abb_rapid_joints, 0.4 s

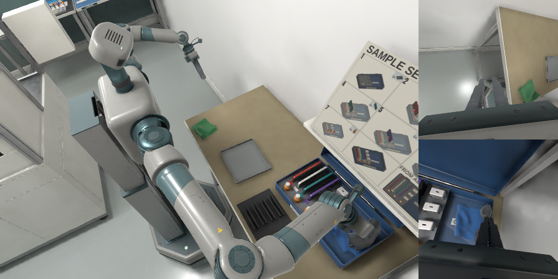R joints 80 85 -97 97 59 -49 19, 596 -683 138, 51 -24 -83, 5 -95 31, 3. L joints 61 88 -80 109 107 -58 14, 461 469 117, 14 -42 -90, 0 -90 43, 23. Torso joints 751. Base. Camera 135 -803 1078, 12 63 -77, 90 -40 -18
T_ROB_R: MoveAbsJ [80.2,84.6,-97.0,97.4,58.8,-48.8,19.3], vmax, fine, tool0;
T_ROB_R: g_MoveTo 3.1;
T_ROB_L: MoveAbsJ [61.5,88.5,-79.6,109.2,106.9,-57.6,13.6], vmax, fine, tool0;
T_ROB_L: g_MoveTo 23.2;
Set_torso [751.4];
Set_base [0.0,0.0,0.0];

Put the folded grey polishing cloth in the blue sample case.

T_ROB_R: MoveAbsJ [78.2,83.7,-97.2,102.1,53.4,-50.1,26.9], vmax, fine, tool0;
T_ROB_R: g_MoveTo 3.2;
